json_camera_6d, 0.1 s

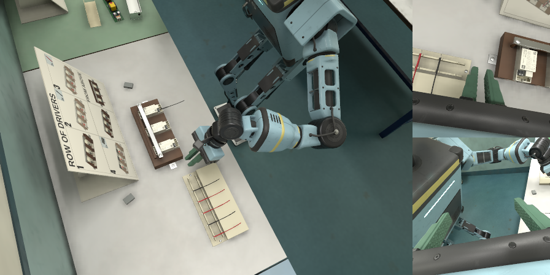R -58 -517 970, 74 66 15, -60 74 -30, 110. L -51 75 999, -59 55 60, -42 -84 36, 13. Base. Camera 1005, 9 -43 -90
{"right": {"position": [-0.058, -0.517, 0.970], "rotation": [0.311, -0.133, -0.941, -0.599, 0.741, -0.302], "gripper": 0.110}, "left": {"position": [-0.051, 0.075, 0.999], "rotation": [-0.694, 0.040, -0.718, -0.418, -0.835, 0.357], "gripper": 0.013}, "base": [0.000, 0.000, 0.000]}

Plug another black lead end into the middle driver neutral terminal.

{"right": {"position": [-0.058, -0.517, 0.970], "rotation": [0.311, -0.132, -0.941, -0.599, 0.742, -0.302], "gripper": 0.110}, "left": {"position": [-0.034, 0.118, 0.986], "rotation": [-0.692, 0.040, -0.721, -0.421, -0.834, 0.357], "gripper": 0.016}, "base": [0.000, 0.000, 0.000]}
